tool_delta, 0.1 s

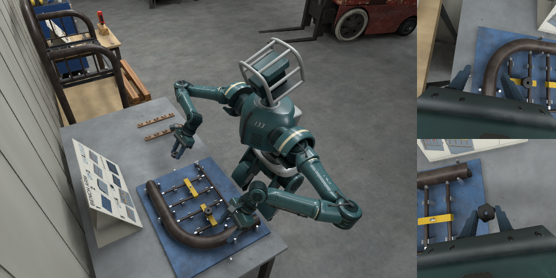R -176 985 991, -48 82 -30, -55 -1 84, 38. L 52 949 550, -51 83 -21, -40 -1 92, 68. Base. Camera 1100, -1 67 75, 100 1 0

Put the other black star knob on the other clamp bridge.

R508445499511500487490 L500500500 B500500500
